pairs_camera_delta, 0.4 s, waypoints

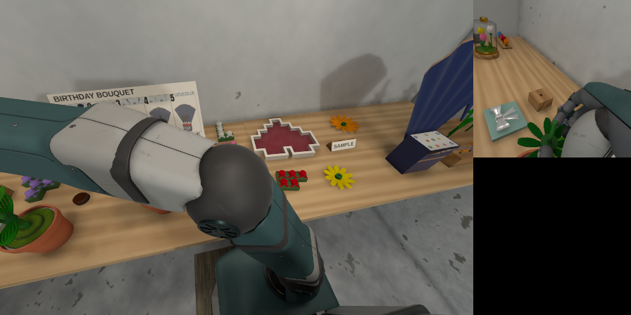R -517 83 315, -32 85 42, -75 -50 44, 18, tips 17 23 107, 17 70 108, 6 44 74. Base. Head -12 49. Camera 507, 0 -66 -75

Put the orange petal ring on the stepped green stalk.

position x=+6 y=-51 z=-45 rotation rx=+0.0 ry=+0.6 rz=+0.8 grip=+1 thumb thumb_x=+0 thumb_y=+0 thumb_z=+0 index index_x=+0 index_y=+0 index_z=+0 middle middle_x=+0 middle_y=+0 middle_z=+0
